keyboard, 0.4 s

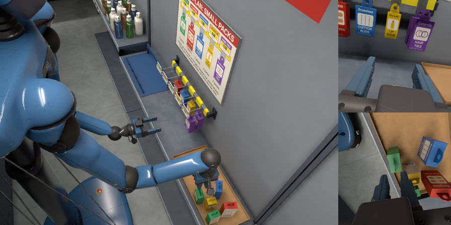R 189 1047 491, 0 100 0, 97 0 24, 22. L -19 1089 852, 95 1 31, 31 0 -95, 67. Base. Camera 1988, 3 76 65, 100 -4 0

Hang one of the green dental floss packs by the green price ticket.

L> a6 f15 s57 e2
